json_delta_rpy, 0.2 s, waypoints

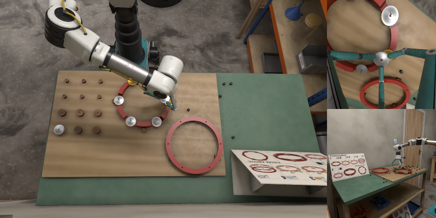R 513 209 47, -1 -1 -100, 0 100 -1, 35, tips 0 -23 166, 21 12 166, -21 12 166. Base. Camera 898 151 1020, -33 5 -94, 0 100 6

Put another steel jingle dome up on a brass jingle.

{"arm": {"position": {"x": -3.1, "y": 25.1, "z": -7.0}, "rotation": {"roll": 0.4, "pitch": -0.3, "yaw": 0.0}, "grip": 0.18, "thumb": {"thumb_x": 0.0, "thumb_y": 1.2, "thumb_z": -0.1}, "index": {"index_x": -2.0, "index_y": -1.0, "index_z": 0.0}, "middle": {"middle_x": 1.9, "middle_y": -0.4, "middle_z": -0.8}}}
